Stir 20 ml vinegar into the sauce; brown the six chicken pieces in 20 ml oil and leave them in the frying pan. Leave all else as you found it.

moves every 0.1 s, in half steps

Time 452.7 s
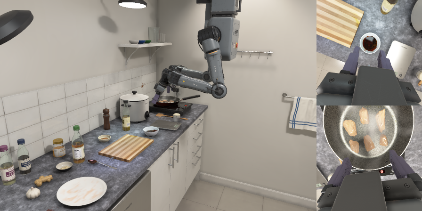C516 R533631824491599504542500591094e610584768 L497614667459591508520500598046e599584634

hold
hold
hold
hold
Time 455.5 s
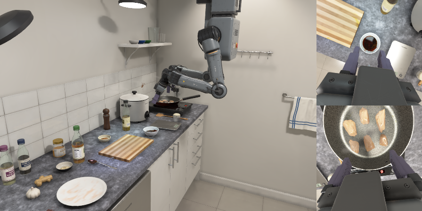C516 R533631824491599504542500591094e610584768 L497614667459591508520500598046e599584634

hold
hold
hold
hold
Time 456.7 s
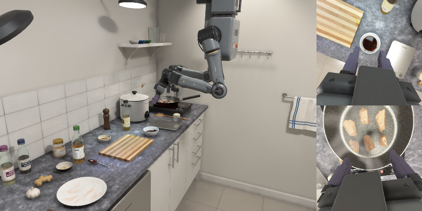C516 R533631824491599504542500591094e610584768 L497614667459591508520500598046e599584634

hold
hold
hold
hold
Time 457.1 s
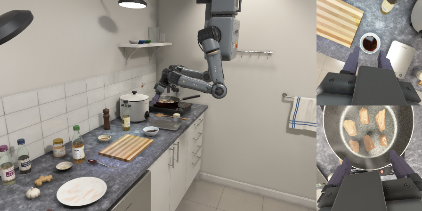C516 R533631824491599504542500591094e610584768 L497614667459591508520500598046e599584634

hold
hold
hold
hold
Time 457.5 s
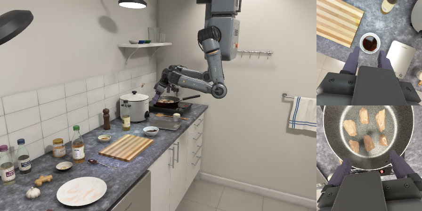C516 R533631824491599504542500591094e610584768 L497614667459591508520500598046e599584634

hold
hold
hold
hold
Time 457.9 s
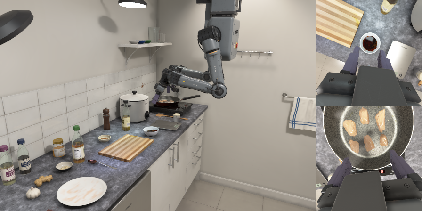C516 R533631824491599504542500591094e610584768 L497614667459591508520500598046e599584634

hold
hold
hold
hold
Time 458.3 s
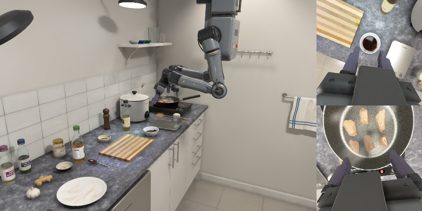C516 R533631824491599504542500591094e610584768 L497614667459591508520500598046e599584634

hold
hold
hold
hold
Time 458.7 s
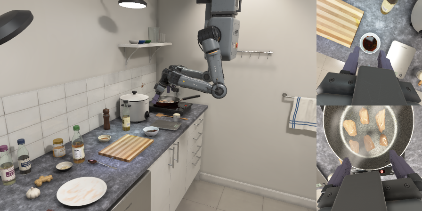C516 R533631824491599504542500591094e610584768 L497614667459591508520500598046e599584634

hold
hold
hold
hold
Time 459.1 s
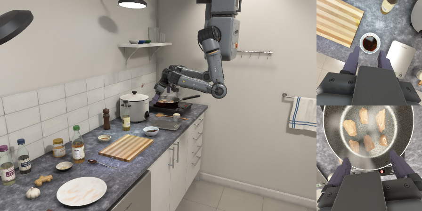C516 R533631824491599504542500591094e610584768 L497614667459591508520500598046e599584634

hold
hold
hold
hold
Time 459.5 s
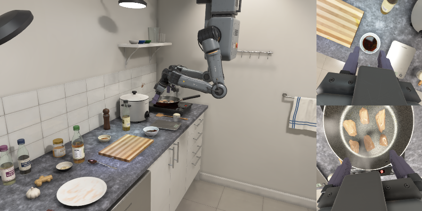C516 R533631824491599504542500591094e610584768 L497614667459591508520500598046e599584634

hold
hold
hold
hold
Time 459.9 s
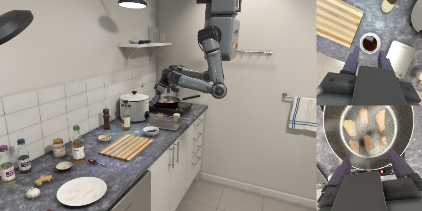C516 R533631824491599504542500591094e610584768 L497614667459591508520500598046e599584634

hold
hold
hold
hold
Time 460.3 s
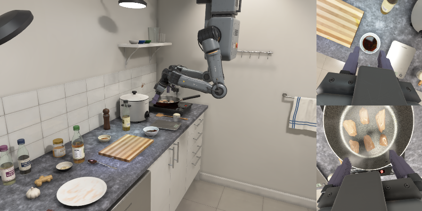C516 R533631824491599504542500591094e610584768 L497614667459591508520500598046e599584634

hold
hold
hold
hold
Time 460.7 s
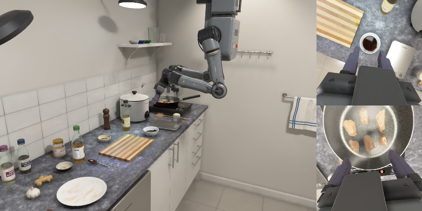C516 R533631824491599504542500591094e610584768 L497614667459591508520500598046e599584634

hold
hold
hold
hold
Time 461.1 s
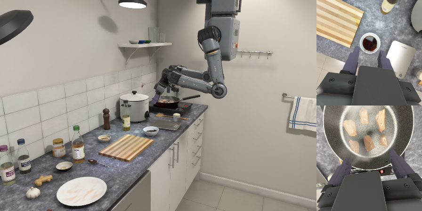C516 R533631824491599504542500591094e610584768 L497614667459591508520500598046e599584634

hold
hold
hold
hold
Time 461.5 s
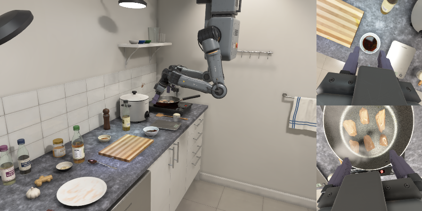C516 R533631824491599504542500591094e610584768 L497614667459591508520500598046e599584634

hold
hold
hold
hold
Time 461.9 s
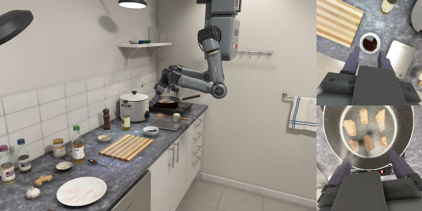C516 R533631824491599504542500591094e610584768 L497614667459591508520500598046e599584634

hold
hold
hold
hold
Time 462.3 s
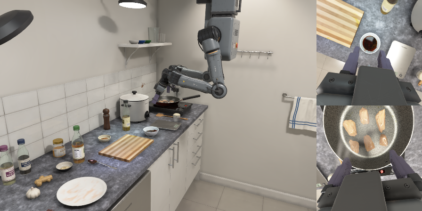C516 R533631824491599504542500591094e610584768 L497614667459591508520500598046e599584634

hold
hold
hold
hold
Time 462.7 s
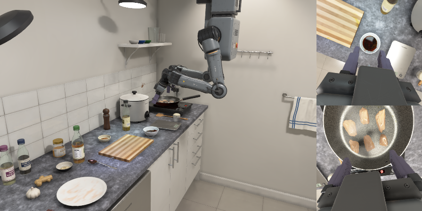C516 R533631824491599504542500591094e610584768 L497614667459591508520500598046e599584634

hold
hold
hold
hold
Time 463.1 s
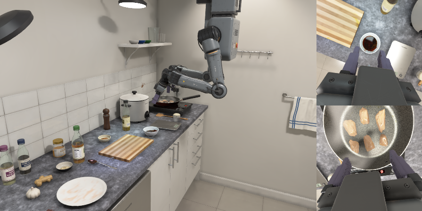C516 R533631824491599504542500591094e610584768 L497614667459591508520500598046e599584634

hold
hold
hold
hold
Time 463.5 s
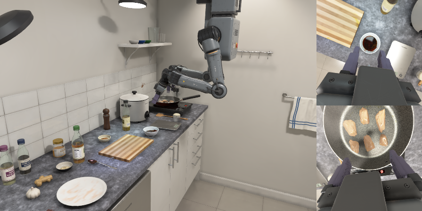C516 R533631824491599504542500591094e610584768 L497614667459591508520500598046e599584634

hold
hold
hold
hold
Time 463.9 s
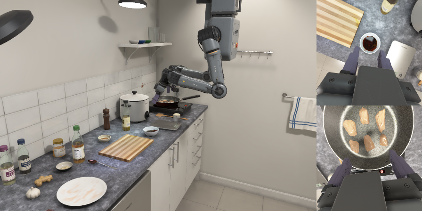C516 R533631824491599504542500591094e610584768 L497614667459591508520500598046e599584634

hold
hold
hold
hold
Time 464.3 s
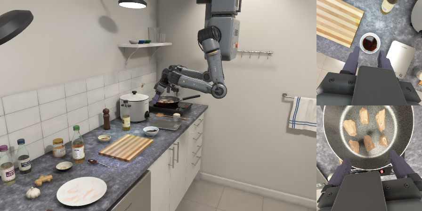C516 R533631824491599504542500591094e610584768 L497614667459591508520500598046e599584634

hold
hold
hold
hold
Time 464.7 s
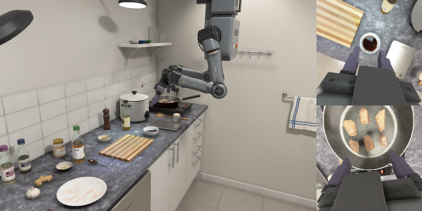C516 R533631824491599504542500591094e610584768 L497614667459591508520500598046e599584634

hold
hold
hold
hold
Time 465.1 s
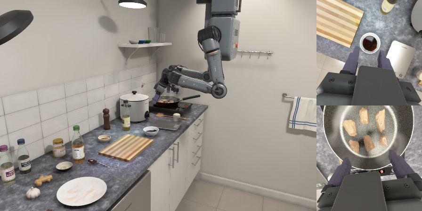C516 R533631824491599504542500591094e610584768 L497614667459591508520500598046e599584634

hold
hold
hold
hold
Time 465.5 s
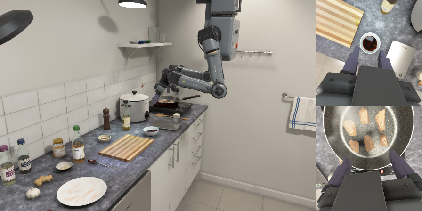C516 R533631824491599504542500591094e610584768 L497614667459591508520500598046e599584634

hold
hold
hold
hold
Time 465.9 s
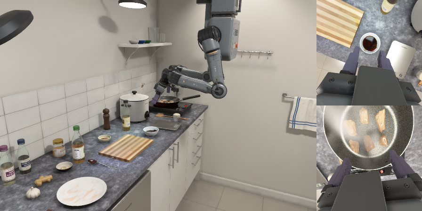C516 R533631824491599504542500591094e610584768 L497614667459591508520500598046e599584634

hold
hold
hold
hold
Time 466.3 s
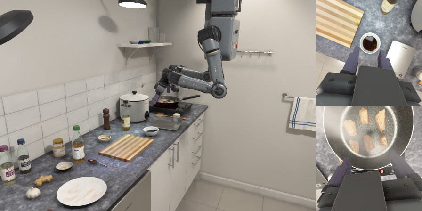C516 R533631824491599504542500591094e610584768 L497614667459591508520500598046e599584634

hold
hold
hold
hold
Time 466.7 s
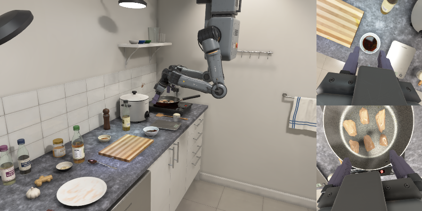C516 R533631824491599504542500591094e610584768 L497614667459591508520500598046e599584634

hold
hold
hold
hold
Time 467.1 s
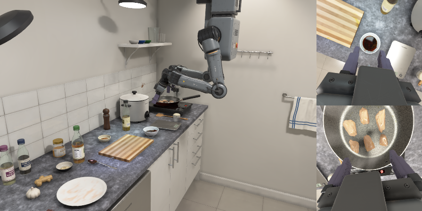C516 R533631824491599504542500591094e610584768 L497614667459591508520500598046e599584634

hold
hold
hold
hold
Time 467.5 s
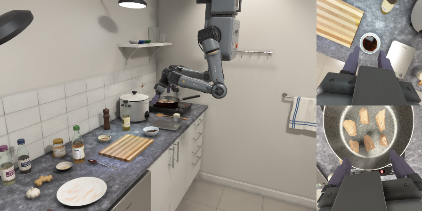C516 R533631824491599504542500591094e610584768 L497614667459591508520500598046e599584634

hold
hold
hold
hold
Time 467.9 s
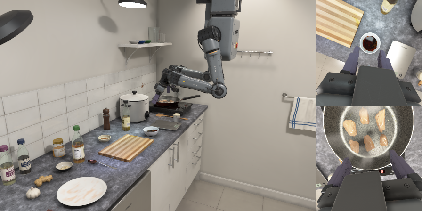C516 R533631824491599504542500591094e610584768 L497614667459591508520500598046e599584634

hold
hold
hold
hold
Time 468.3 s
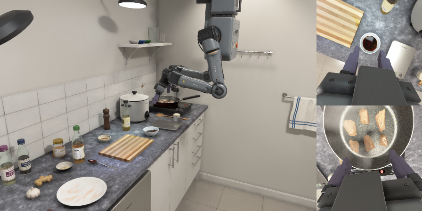C516 R533631824491599504542500591094e610584768 L497614667459591508520500598046e599584634

hold
hold
hold
hold
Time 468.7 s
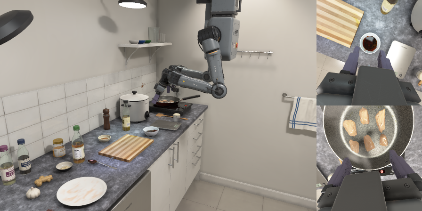C516 R533631824491599504542500591094e610584768 L497614667459591508520500598046e599584634

hold
hold
hold
hold
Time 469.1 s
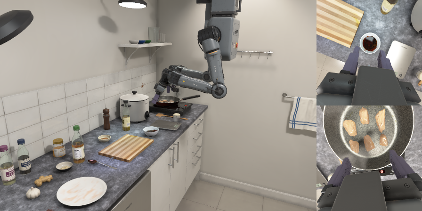C516 R533631824491599504542500591094e610584768 L497614667459591508520500598046e599584634

hold
hold
hold
hold
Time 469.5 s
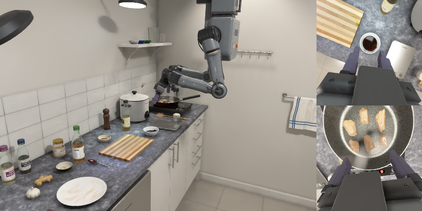C516 R533631824491599504542500591094e610584768 L497614667459591508520500598046e599584634

hold
hold
hold
hold
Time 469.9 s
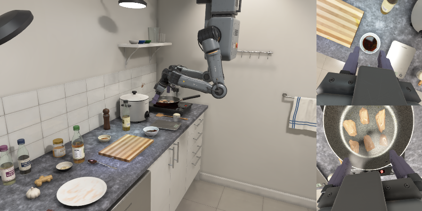C516 R533631824491599504542500591094e610584768 L497614667459591508520500598046e599584634

hold
hold
hold
hold
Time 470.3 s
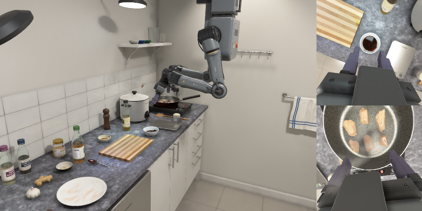C516 R533631824491599504542500591094e610584768 L497614667459591508520500598046e599584634

hold
hold
hold
hold
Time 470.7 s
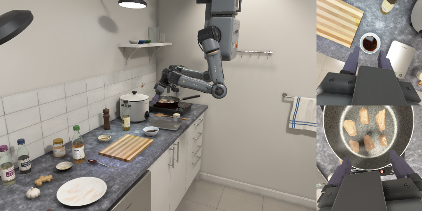C516 R533631824491599504542500591094e610584768 L497614667459591508520500598046e599584634

hold
hold
hold
hold
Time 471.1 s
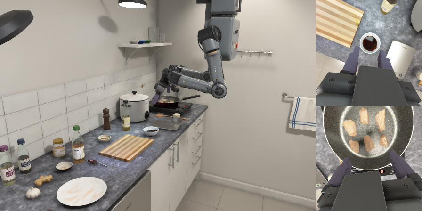C516 R533631824491599504542500591094e610584768 L497614667459591508520500598046e599584634

hold
hold
hold
hold
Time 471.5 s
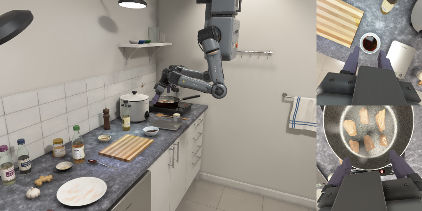C516 R533631824491599504542500591094e610584768 L497614667459591508520500598046e599584634

hold
hold
hold
hold
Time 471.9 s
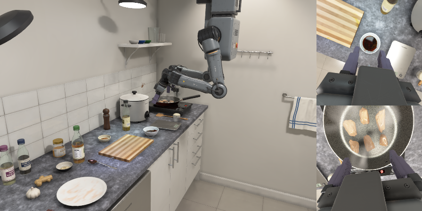C516 R533631824491599504542500591094e610584768 L497614667459591508520500598046e599584634

hold
hold
hold
hold
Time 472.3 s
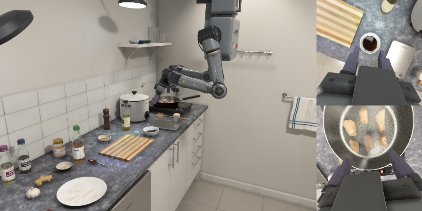C516 R533631824491599504542500591094e610584768 L497614667459591508520500598046e599584634

hold
hold
hold
hold
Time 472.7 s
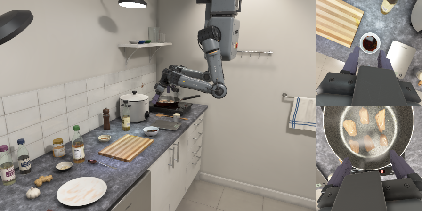C516 R533631824491599504542500591094e610584768 L497614667459591508520500598046e599584634

hold
hold
hold
hold
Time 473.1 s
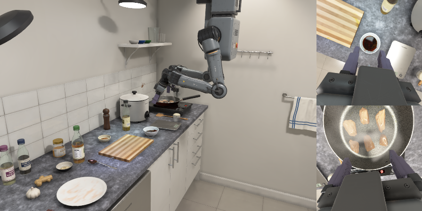C516 R533631824491599504542500591094e610584768 L497614667459591508520500598046e599584634

hold
hold
hold
hold
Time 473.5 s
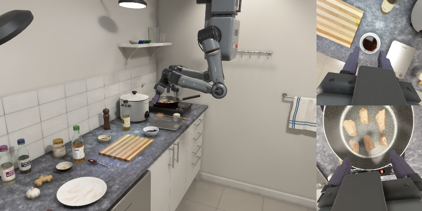C516 R533631824491599504542500591094e610584768 L497614667459591508520500598046e599584634

hold
hold
hold
hold
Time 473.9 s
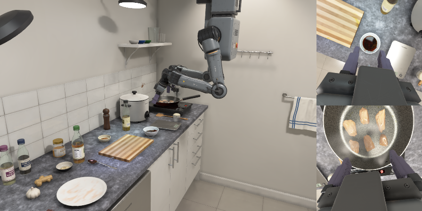C516 R533631824491599504542500591094e610584768 L497614667459591508520500598046e599584634

hold
hold
hold
hold
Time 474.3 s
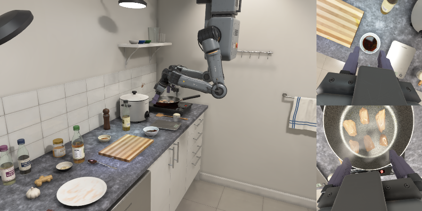C516 R533631824491599504542500591094e610584768 L497614667459591508520500598046e599584634

hold
hold
hold
hold
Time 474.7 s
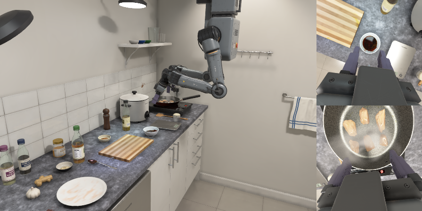C516 R533631824491599504542500591094e610584768 L497614667459591508520500598046e599584634

hold
hold
hold
hold
